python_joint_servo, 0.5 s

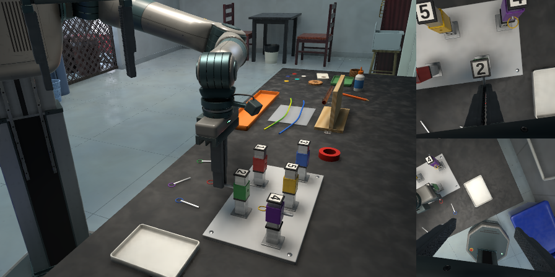R joints 101 -1 -83 75 -81 100 -103, 598 117 364, 0 0 -100, 0 -100 0, 128. L joints 60 50 -65 95 71 -92 76, 616 357 83, 0 0 -100, 57 -82 0, 4. Torso joints 782. Camera 1206 5 505, -80 44 -41, 49 87 -3
right.servo_j([1.767, -0.013, -1.445, 1.312, -1.412, 1.737, -1.789])
right.gripper.move(0.128)
left.servo_j([1.051, 0.878, -1.143, 1.664, 1.241, -1.611, 1.320])
left.gripper.move(0.004)
torso.move(0.782)

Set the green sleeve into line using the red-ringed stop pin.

right.servo_j([1.767, -0.014, -1.446, 1.310, -1.412, 1.737, -1.791])
left.servo_j([1.056, 0.874, -1.141, 1.650, 1.245, -1.615, 1.309])
left.gripper.move(0.000)
